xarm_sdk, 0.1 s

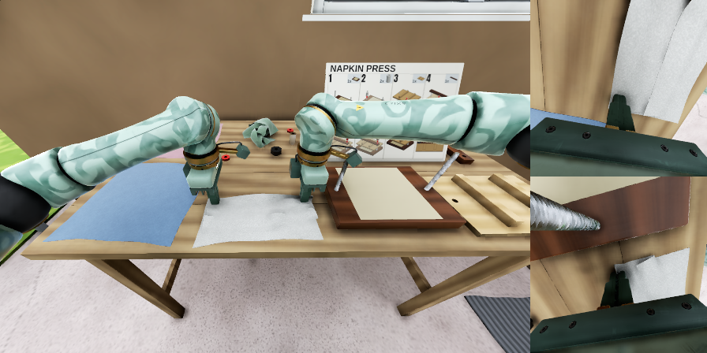R 555 -123 14, -1 0 -100, -100 3 1, 2. L 558 111 14, 0 0 -100, -100 3 0, 0. Base. Head -3 41. Camera 246 -4 360, 75 -4 -66, -5 -100 0
right.set_servo_cartesian([555.3, -122.6, 13.7, 179.6, -0.3, -92.0])
right.set_gripper_position(16)
left.set_servo_cartesian([557.5, 110.8, 13.8, 179.8, 0.1, -91.5])
left.set_gripper_position(0)
base.move(0.0, 0.0, 0.0)
head.move(-2.9, 41.3)

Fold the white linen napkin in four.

right.set_servo_cartesian([555.9, -122.8, 10.0, 179.6, -0.3, -91.9])
right.set_gripper_position(0)
left.set_servo_cartesian([558.2, 111.8, 19.1, 179.8, 0.1, -91.5])
left.set_gripper_position(93)
